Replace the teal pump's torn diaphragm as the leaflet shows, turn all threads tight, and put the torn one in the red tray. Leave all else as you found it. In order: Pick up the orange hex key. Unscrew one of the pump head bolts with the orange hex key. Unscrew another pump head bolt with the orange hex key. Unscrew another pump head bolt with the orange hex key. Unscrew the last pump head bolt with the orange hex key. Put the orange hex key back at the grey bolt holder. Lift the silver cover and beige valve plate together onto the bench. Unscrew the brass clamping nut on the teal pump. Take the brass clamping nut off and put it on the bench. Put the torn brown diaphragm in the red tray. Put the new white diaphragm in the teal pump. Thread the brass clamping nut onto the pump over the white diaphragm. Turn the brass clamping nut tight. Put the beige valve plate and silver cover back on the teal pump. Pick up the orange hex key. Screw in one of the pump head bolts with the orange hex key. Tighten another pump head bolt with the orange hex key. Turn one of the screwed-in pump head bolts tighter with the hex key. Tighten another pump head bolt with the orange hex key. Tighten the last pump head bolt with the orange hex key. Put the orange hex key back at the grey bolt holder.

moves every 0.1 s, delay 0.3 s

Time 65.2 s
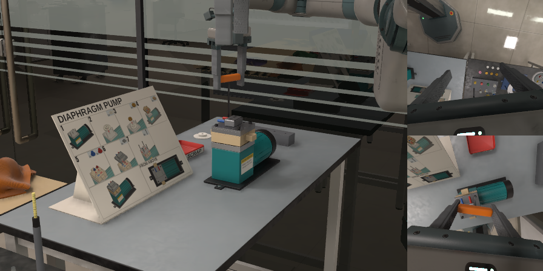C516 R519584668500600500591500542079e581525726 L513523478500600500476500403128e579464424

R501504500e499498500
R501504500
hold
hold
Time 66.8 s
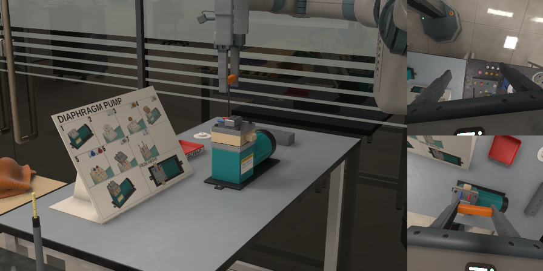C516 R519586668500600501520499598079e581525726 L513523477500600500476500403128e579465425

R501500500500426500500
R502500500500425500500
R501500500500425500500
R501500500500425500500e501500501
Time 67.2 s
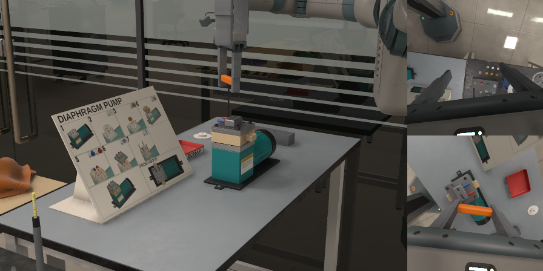C516 R519586669500600500443500582079e581525726 L513523477500600500476500403128e579465425

R501500500500426500500
R501500500500426500500
R501500500500426500500
R501500500500425500500
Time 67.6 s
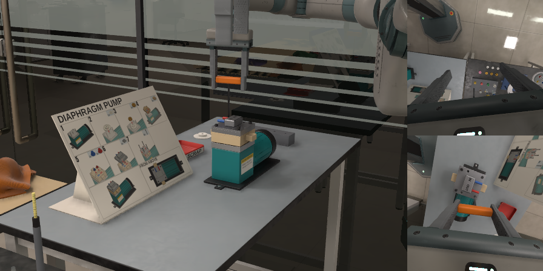C516 R519586668500600500401500513079e581525726 L513523477500600500476500403128e579465425

R501500500500425500500e498500499
R502500500500425500500
R502500500500425500500
R502500500500425500500e500500500
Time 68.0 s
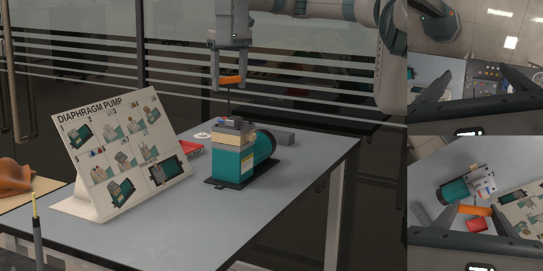C516 R519585668500600500423500437079e581526726 L513523477500600500476500403128e579465425

R501500500500426500500
R501500500500426500500
R501500500500429500500
R501497500500448500500
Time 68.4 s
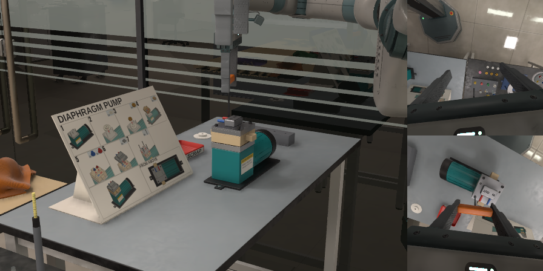C516 R519585668500600500494500400079e581526726 L513523478500600500476500403128e579465425

R501494500500474500500
R501493500500511500500e499495500
R501494500500541500500e499494500
R502497499500562500500e498496499
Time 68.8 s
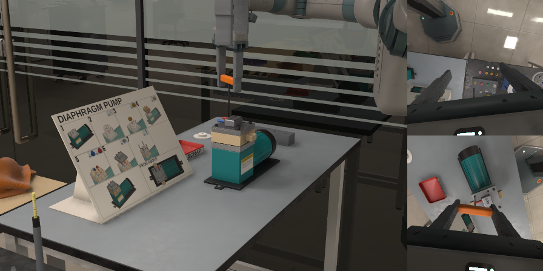C516 R519585668500600500554500416079e581526726 L513523478500600500476500403128e579465425

R501498500500571500500
R501499500500574500500
R501499500499574500500
R501500500499574500500e500499500
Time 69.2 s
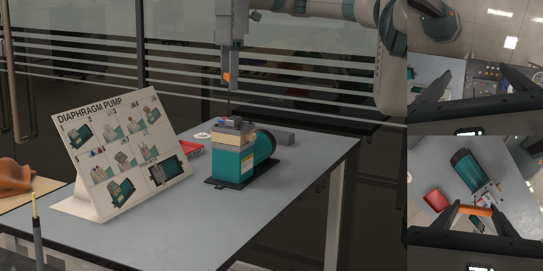C516 R519584668500600500503500400079e581525726 L513523477500600500476500403128e579465425

R501499500500574501500
R501499500500575500500
R501499500500575500500
R501499500500575500500
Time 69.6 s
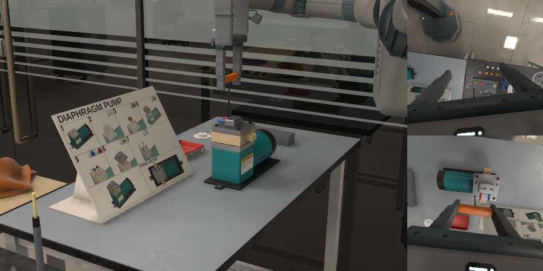C516 R519584668500600500429500429079e581524726 L513523478500600500476500403128e579465425

R501499501500574500500e499497500
R501499501500574500500
R501499500500574501500
R502499500500575500500
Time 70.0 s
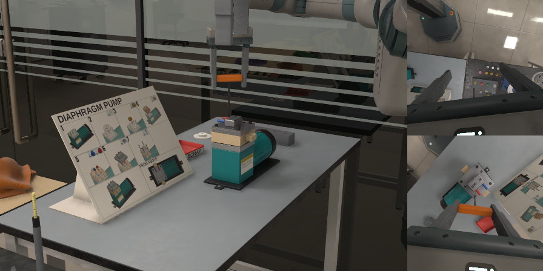C516 R519584668500600500400500504079e581525726 L513523478500600500476500403128e579465425

R502499500500575501500
R502499500500575500500e499498500
R501500500500575500500
R501499500500574500500
